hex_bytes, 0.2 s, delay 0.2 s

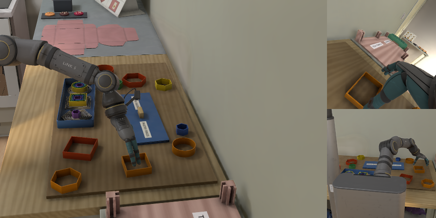R -65 724 996, 20 98 7, 28 1 -96, 81, tips 12 -11 103, 18 89 104, 4 89 105. Base. Camera 1661, 2 50 87, 100 -3 0

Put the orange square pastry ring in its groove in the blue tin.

800804802800800800000800800800800800800800800800800800800
